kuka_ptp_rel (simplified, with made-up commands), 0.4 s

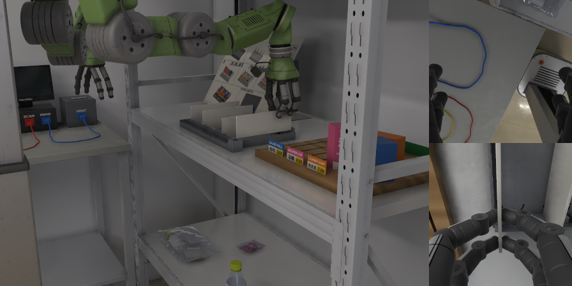R joints -15 15 62 25 41 -120 -34, 607 -58 81, 9 1 -100, 0 100 1, 0, tips 19 -7 145, 18 6 146, -18 6 146, -18 -7 146. L joints 65 -33 87 57 58 -145 101, 238 525 81, 0 0 -100, 32 -95 0, 126, tips 18 74 147, 18 -74 147, -18 -74 147, -18 74 147. Torso joints 822. Base. Camera -166 -1137 359, 45 85 -27, 89 -46 -1

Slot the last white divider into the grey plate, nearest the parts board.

R: PTP_REL {A1 0.25, A2 -0.27, A3 -0.96, A4 0.52, A5 -0.30, A6 1.36, A7 -1.41}
